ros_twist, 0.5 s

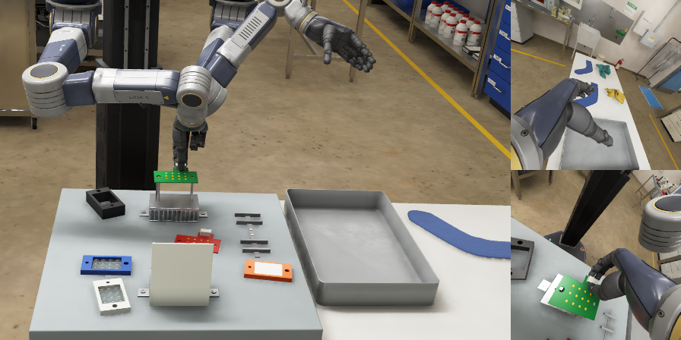R 407 -59 112, 8 -3 -100, -92 37 -8, 9, tips 14 34 124, 24 58 126, 7 59 125, -10 43 56, -22 42 51. L 451 334 345, 85 -12 -51, -11 -99 5, 96, tips 15 12 123, 21 -106 124, 4 -106 125, -13 -107 122, -28 -104 102. Base. Camera 1785 -678 815, -78 46 -42, 47 88 10

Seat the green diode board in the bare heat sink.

right_twist: {linear: {x: -0.001, y: -0.001, z: -0.008}, angular: {x: 0.00, y: 0.00, z: -0.06}}
right_gripper: {position: 0.000}
right_thumb: {thumb_x: 0.000, thumb_y: 0.000, thumb_z: 0.000}
right_index: {index_x: 0.000, index_y: 0.000, index_z: 0.000}
right_middle: {middle_x: 0.000, middle_y: 0.000, middle_z: 0.000}
right_ring: {ring_x: 0.000, ring_y: 0.000, ring_z: 0.000}
right_little: {little_x: 0.000, little_y: 0.000, little_z: 0.000}
left_twist: {linear: {x: 0.000, y: 0.000, z: 0.000}, angular: {x: 0.00, y: 0.00, z: 0.00}}
left_gripper: {position: 0.096}
left_thumb: {thumb_x: 0.000, thumb_y: 0.000, thumb_z: 0.000}
left_index: {index_x: 0.000, index_y: 0.000, index_z: 0.000}
left_middle: {middle_x: 0.000, middle_y: 0.000, middle_z: 0.000}
left_ring: {ring_x: 0.000, ring_y: 0.000, ring_z: 0.000}
left_little: {little_x: 0.000, little_y: 0.000, little_z: 0.000}
cmd_vel: {linear: {x: 0.000, y: 0.000}, angular: {z: 0.000}}
